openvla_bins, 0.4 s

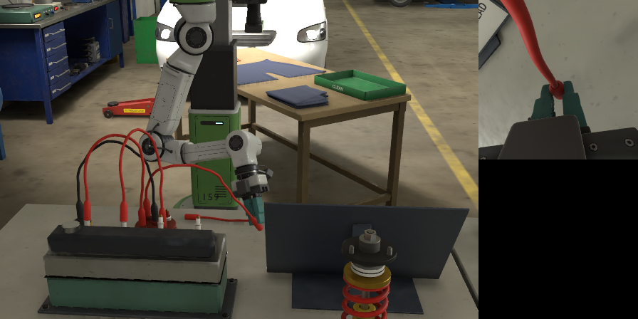R 49 171 1653, 19 97 -16, -81 25 53, 16. Base. Camera 1578, -1 -93 -36

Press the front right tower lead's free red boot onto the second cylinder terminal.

82 105 72 111 155 168 0 128 128 128
